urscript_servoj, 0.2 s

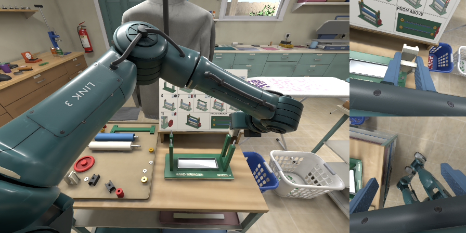R joints 118 72 -90 122 -68 108 -83, 337 -300 355, 0 0 -100, -69 -72 0, 110. L joints 112 -5 -115 85 71 -81 -68, 544 -36 263, 66 25 -71, 34 -94 -1, 24. Torso joints 435. Base. Head 21 36. Camera 111 32 578, 75 29 -59, 36 -93 0
servoj([2.0618, 1.2496, -1.5716, 2.1223, -1.1821, 1.8787, -1.4426]) # right
rq_move(0) # right
servoj([1.9522, -0.0809, -2.0034, 1.4846, 1.2454, -1.4115, -1.1810]) # left
rq_move(200) # left
set_torso([0.435])
set_base([0.000, 0.000, 0.0000])
set_head([0.3728, 0.6367])

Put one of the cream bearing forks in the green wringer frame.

servoj([2.0614, 1.2493, -1.5719, 2.1214, -1.1826, 1.8786, -1.4435]) # right
servoj([1.9268, -0.0934, -2.0200, 1.4805, 1.2229, -1.4072, -1.1552]) # left
rq_move(255) # left
